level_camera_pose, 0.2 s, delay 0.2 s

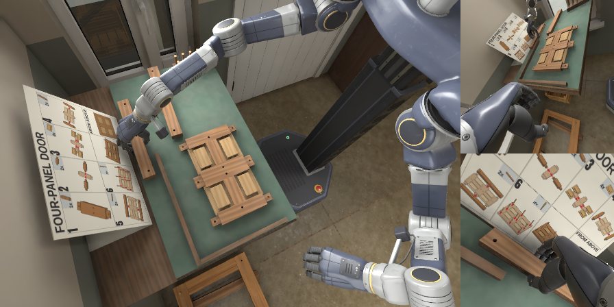R -251 783 355, 0 100 0, -90 0 -43, 34, tips 15 23 124, 21 72 125, 4 72 125, -12 72 122, -28 70 110. L 297 682 -5, 1 100 0, 94 -1 -34, 46, tips 15 -16 124, 21 -77 126, 4 -77 126, -13 -78 122, -28 -80 109. Base. Camera 825, 7 92 39, 100 -8 0
R437696339500600500410500457034t500500500i500500500m500500500r500500500l500500500 L574671249501600500594499466046t500500500i500500500m500500500r500500500l500500500 B500500500

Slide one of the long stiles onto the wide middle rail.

R442685337500600500410500457019t503532489i500482495m500489497r500494498l500498500 L556674251509600499599491486046r500499500
